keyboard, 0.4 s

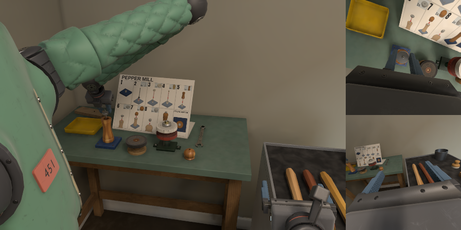R 273 432 520, 22 7 97, 97 -8 -21, 110. L -320 539 1213, 7 87 49, 99 0 -13, 32. Base. Camera 721, 0 42 91, 100 1 0

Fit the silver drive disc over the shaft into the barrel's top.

L> f23 w1 x6
